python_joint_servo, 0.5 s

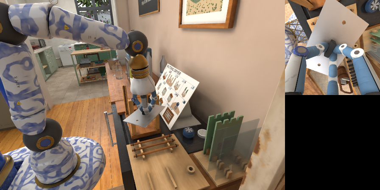R joints -22 -2 -25 111 4 65 42, 429 -4 239, 11 8 -99, 68 -73 2, 6, tips 0 -18 146, 6 5 144, -5 5 145. Torso joints 536. Base. Camera 303 -470 539, 21 87 -44, 96 -27 -6
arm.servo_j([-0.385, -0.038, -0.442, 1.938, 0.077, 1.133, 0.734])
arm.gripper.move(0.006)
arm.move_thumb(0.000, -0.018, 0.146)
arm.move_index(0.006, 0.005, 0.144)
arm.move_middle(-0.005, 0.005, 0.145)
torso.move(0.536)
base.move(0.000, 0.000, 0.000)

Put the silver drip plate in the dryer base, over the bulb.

arm.servo_j([-0.483, 0.010, -0.328, 1.749, 0.127, 1.300, 0.589])
arm.gripper.move(0.000)
arm.move_thumb(0.000, -0.003, 0.138)
arm.move_index(-0.009, -0.005, 0.133)
arm.move_middle(0.011, -0.006, 0.133)
